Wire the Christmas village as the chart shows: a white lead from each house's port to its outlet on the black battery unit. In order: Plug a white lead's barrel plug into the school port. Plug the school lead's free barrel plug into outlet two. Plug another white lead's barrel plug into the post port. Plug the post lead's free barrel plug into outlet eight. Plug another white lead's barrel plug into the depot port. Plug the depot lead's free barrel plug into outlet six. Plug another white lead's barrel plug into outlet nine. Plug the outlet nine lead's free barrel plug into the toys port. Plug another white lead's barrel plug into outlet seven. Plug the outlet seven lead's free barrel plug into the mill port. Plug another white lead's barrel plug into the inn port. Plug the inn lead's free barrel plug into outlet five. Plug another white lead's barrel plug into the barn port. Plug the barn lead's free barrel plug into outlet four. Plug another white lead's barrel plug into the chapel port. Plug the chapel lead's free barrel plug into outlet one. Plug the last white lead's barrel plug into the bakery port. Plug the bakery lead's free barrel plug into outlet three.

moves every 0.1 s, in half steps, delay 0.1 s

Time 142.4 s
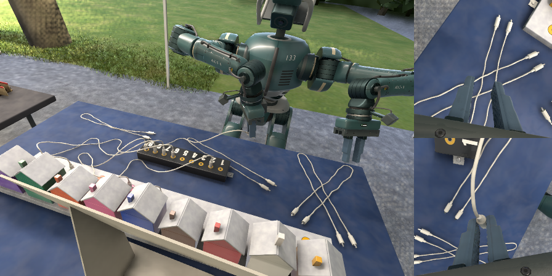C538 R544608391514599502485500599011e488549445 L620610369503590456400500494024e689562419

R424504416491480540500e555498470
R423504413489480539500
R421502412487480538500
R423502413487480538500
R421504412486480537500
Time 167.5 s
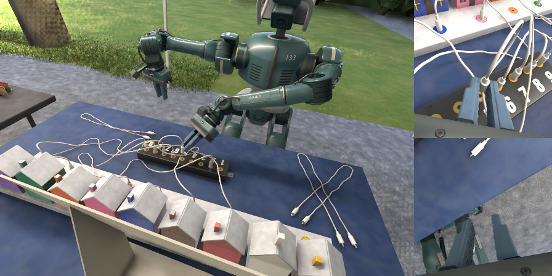C538 R462609453510599514420500560024e449571519 L488630396435563457445500584011e594570408

L500502500500500500500
hold
L502500501
L508498508
L514496513e506490496
L519500517e511490494
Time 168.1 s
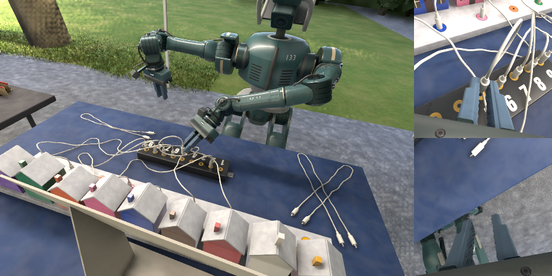C538 R462609453510599514420500560024e449571519 L489630397435563457445500584011e595570408

L523506521e514492493
L521514518
L510520511
L505522504
L502518501
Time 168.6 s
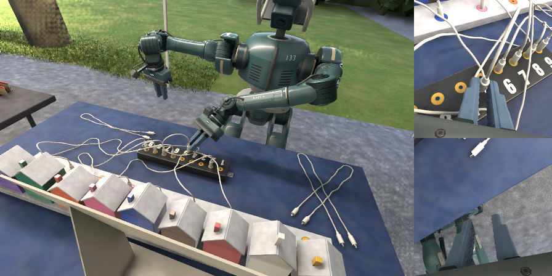C538 R462609453510599514420500560024e449571519 L493633401435563457445500584011e597571407

L500512500
hold
hold
hold
L496502498
L491504496
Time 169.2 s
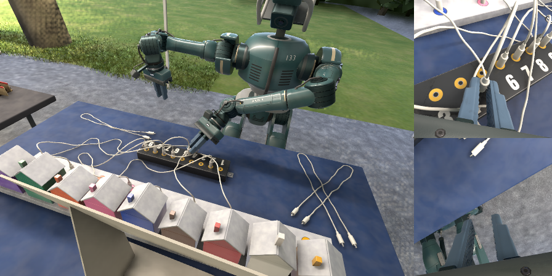C538 R462609453510599514420500560024e449571519 L493635401435563457445500584011e596572407

L483504495
L475502491
L471500487
L472500483
L486500487
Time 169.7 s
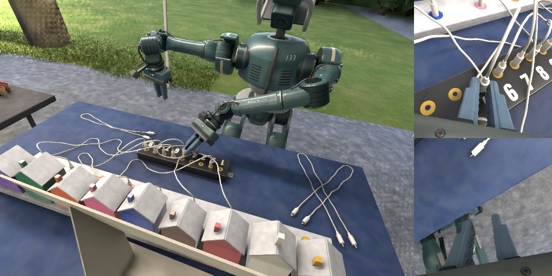C538 R462609453510599514420500560024e449571519 L487636399435563457445500584011e592574410

L502498490
L508498492
L505498498
hold
hold
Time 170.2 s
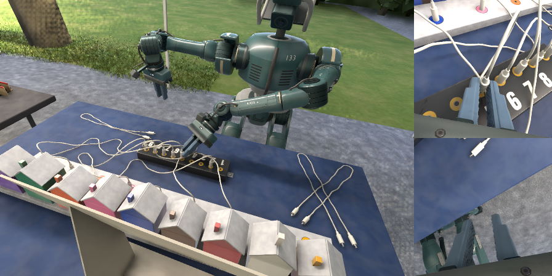C538 R462609453510599514420500560024e449571519 L487636397435563457445500584011e593574409

L501500498
hold
hold
hold
L500502500
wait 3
L494500508
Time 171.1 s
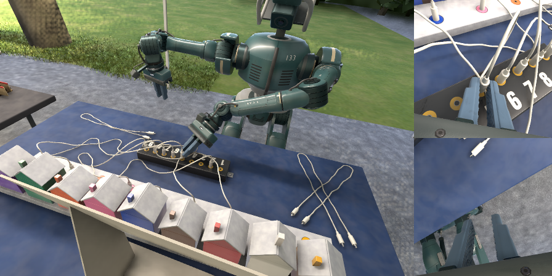C538 R462609453510599514420500560024e449571519 L487636397435563457445500584011e593574409

L488500517e487496510
L484500521e481496513
L484500521
L487500514
L496500505
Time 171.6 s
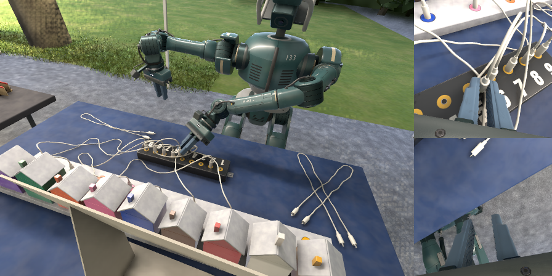C538 R462609453510598514420500560024e449571519 L484636401435563457445500584011e589574412

L507500490
L515500480
L516500479
L515500480
L509500489
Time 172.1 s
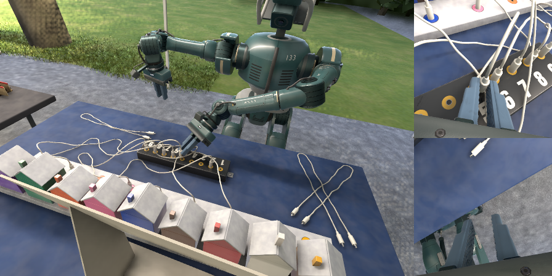C538 R462609453510599514420500560024e449571519 L487636398435563457445500584011e592574409

hold
hold
hold
L506500492
L512500483
L514500478
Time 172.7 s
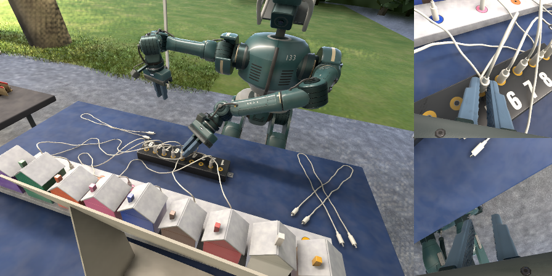C538 R462609453510599514420500560024e449571519 L488636396435563457445500584011e594574408

L511500481
hold
L502500496
hold
hold
L497500512e494494504
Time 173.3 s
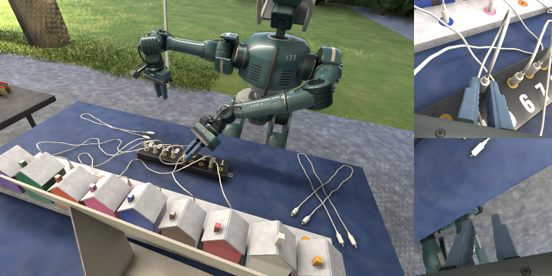C538 R462609453510599514420500560024e449571519 L490636393435563457445500584011e596574407

L493498525e488492508
L488500536
L484502541
L480500541
L479500539
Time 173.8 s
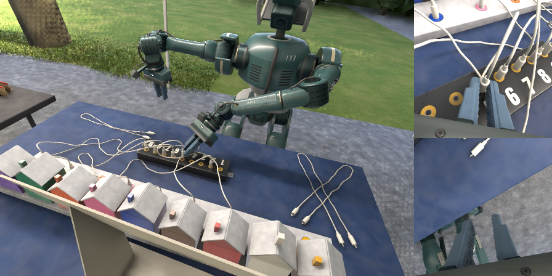C538 R462609453510599514420500560024e449571519 L487636401435563457445500584011e591574410

L483500529
L490500517
hold
L501500494
L509500475
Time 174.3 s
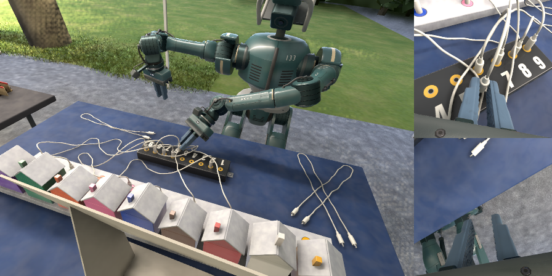C538 R462609453510599514420500560024e449571519 L484636406435563457445500584011e588575412

L517500462
L516500459e519494487
L511500465e512490492
L506500481e506494496
L502500495e505498498
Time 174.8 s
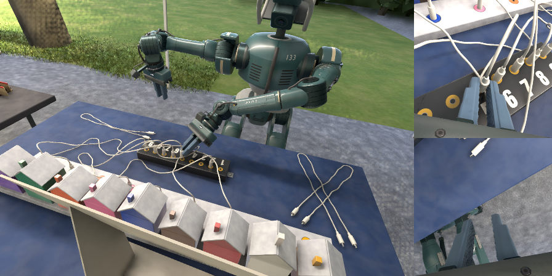C538 R462609453510598514420500560024e449571519 L487636397435563457445500584011e592573409

hold
hold
L500502500
L500506500
L500512500
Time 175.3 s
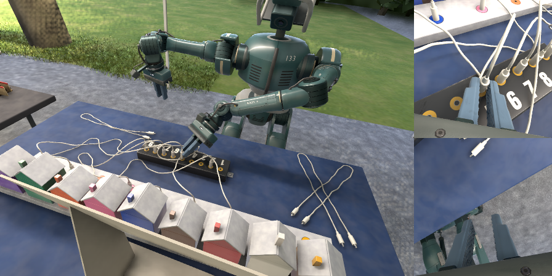C538 R462609453510599514420500560024e449571519 L487636397435563457445500584011e592574409

L500516500501500498500
L502518501502500496500
L502520501
L501522503
L501524503504500495500
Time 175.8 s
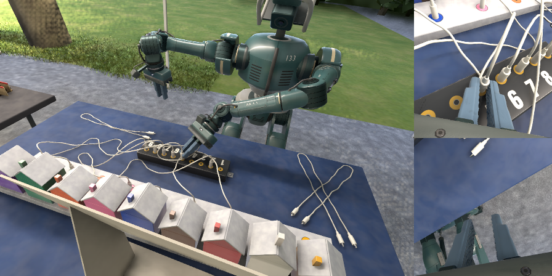C538 R462609453510599514420500560024e449571519 L487637397435562457445501584011e592575409

hold
L501518503
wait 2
L502514501502500496500
L500510500501500498500
L500504500
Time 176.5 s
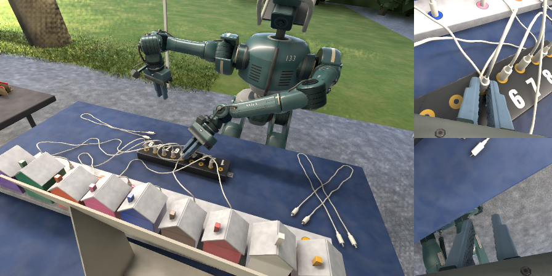C538 R462609453510599514420500560024e449571519 L487638397435563457445501584011e592576409

L500502500500500500500
L500500500
hold
hold
R487504494503512497500 L500500500500500500513
